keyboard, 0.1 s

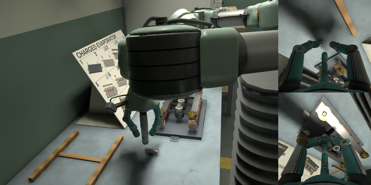R 137 358 833, 1 100 -1, -8 -1 -100, 9, tips 0 -11 146, 11 7 146, -11 7 146. L -14 379 587, 0 100 0, -89 0 46, 32, tips 0 24 146, 21 -12 147, -21 -12 146. Base. Camera 1289, -3 39 92, 100 8 0

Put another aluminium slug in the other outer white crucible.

R> x9 thumb 0 -1 0 index 4 1 2 middle -3 1 2 L> f5
